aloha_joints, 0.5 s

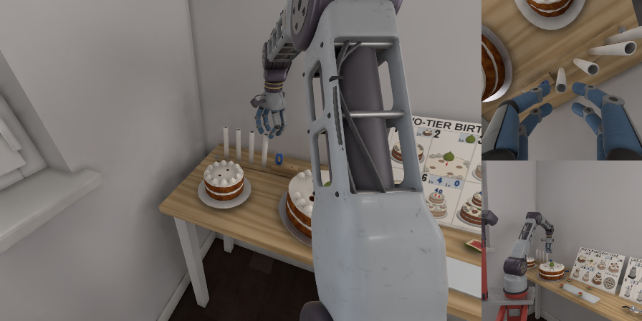R joints 23 35 78 0 67 -34, 903 -247 161, 0 -1 -100, 98 21 0, 32, tips 18 -24 147, 18 24 146, -18 24 146, -18 -23 147. Torso joints 297. Base. Head -26 34. Camera 323 152 507, 74 -36 -57, -43 -90 0
[0.396, 0.611, 1.359, -0.004, 1.167, -0.601, 0.25, 0.018, -0.024, 0.147, 0.018, 0.024, 0.146, -0.018, 0.024, 0.146, -0.018, -0.023, 0.147, 0.297, 0.000, 0.000, 0.000, -0.449, 0.602]

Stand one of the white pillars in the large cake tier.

[0.396, 0.624, 1.381, -0.004, 1.131, -0.601, 0.15, 0.018, -0.016, 0.147, 0.018, 0.016, 0.147, -0.018, 0.017, 0.146, -0.018, -0.016, 0.147, 0.297, 0.000, 0.000, 0.000, -0.449, 0.602]
